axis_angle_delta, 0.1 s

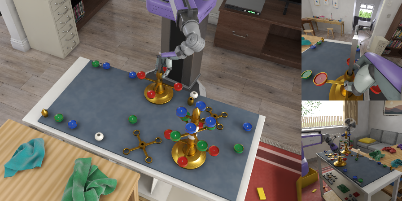R 521 205 153, 50 -5 -86, -10 -100 0, 11, tips 15 22 122, 16 65 123, 7 32 70, -8 29 64, -17 31 56. Base. Camera 1430 724 1163, -56 -35 -76, -53 85 0

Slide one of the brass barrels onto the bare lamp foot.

position: 0.0 0.0 -1.8; rotation: 0.57 0.82 0.07 0.3; gripper: 0.0; thumb: 0.2 1.3 -0.3; index: 0.1 -1.0 -0.2; middle: 0.0 0.0 0.1; ring: 0.0 -0.1 -0.1; little: 0.1 0.0 0.0
base: 0.0 0.0 0.0
